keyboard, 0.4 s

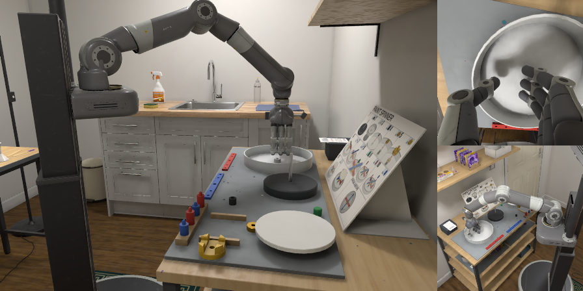R 250 359 1316, 0 100 -3, -12 -3 -99, 42, tips 0 -33 176, 30 31 178, 0 31 178, -30 31 178. Base. Camera 416, 0 25 97, 100 2 0

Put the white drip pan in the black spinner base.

> a3 r10 s10
